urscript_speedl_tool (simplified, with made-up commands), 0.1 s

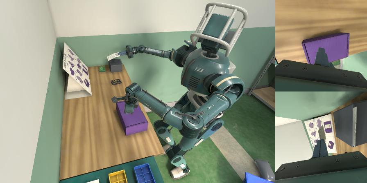R -125 668 1340, -95 18 -25, 17 98 5, 0. L -20 689 653, -13 96 23, 4 -23 97, 0. Base. Camera 832, 4 63 77, 100 -6 0

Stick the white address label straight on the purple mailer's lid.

right: speedl(in_tool([-0.184, -0.005, 0.003, 0.08, 0.27, -0.04]), a=5)
right: rq_move(255)
left: speedl(in_tool([0.000, 0.000, 0.000, 0.00, 0.00, 0.00]), a=5)
left: rq_move(255)
set_base([0.000, 0.000, 0.00])
